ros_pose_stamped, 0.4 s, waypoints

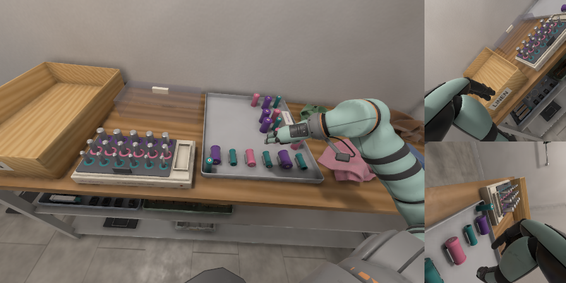R 378 -392 947, 44 -20 -87, 40 92 -1, 21, tips 13 16 104, 13 63 105, 5 36 63. L 438 431 1094, 0 0 -100, -87 50 0, 81, tips 13 10 103, 18 -89 104, 3 -90 105. Base. Head -27 37. Camera 174 -40 1300, 58 -36 -73, -45 -89 9
right_pose: {position: {x: 0.3780, y: -0.3917, z: 0.9475}, orientation: {x: 0.197, y: 0.947, z: -0.057, w: 0.246}}
right_gripper: {position: 0.0212}
right_thumb: {thumb_x: 0.0128, thumb_y: 0.0158, thumb_z: 0.1043}
right_index: {index_x: 0.0128, index_y: 0.0630, index_z: 0.1054}
right_middle: {middle_x: 0.0051, middle_y: 0.0364, middle_z: 0.0627}
left_pose: {position: {x: 0.4378, y: 0.4307, z: 1.0944}, orientation: {x: -0.501, y: 0.865, z: -0.001, w: 0.001}}
left_gripper: {position: 0.0806}
left_thumb: {thumb_x: 0.0127, thumb_y: 0.0104, thumb_z: 0.1033}
left_index: {index_x: 0.0178, index_y: -0.0890, index_z: 0.1043}
left_middle: {middle_x: 0.0034, middle_y: -0.0895, middle_z: 0.1052}
base: {forward: 0.0000, left: 0.0000, turn_left: 0.000}
head: {pan: -0.472, tilt: 0.642}

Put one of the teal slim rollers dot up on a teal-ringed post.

right_pose: {position: {x: 0.3706, y: -0.4215, z: 0.8873}, orientation: {x: 0.205, y: 0.945, z: -0.062, w: 0.246}}
right_gripper: {position: 0.0219}
right_thumb: {thumb_x: 0.0124, thumb_y: 0.0149, thumb_z: 0.1046}
right_index: {index_x: 0.0131, index_y: 0.0629, index_z: 0.1053}
right_middle: {middle_x: 0.0050, middle_y: 0.0361, middle_z: 0.0632}
left_pose: {position: {x: 0.4385, y: 0.4307, z: 1.0944}, orientation: {x: -0.503, y: 0.864, z: -0.001, w: 0.002}}
base: {forward: 0.0000, left: 0.0002, turn_left: 0.000}
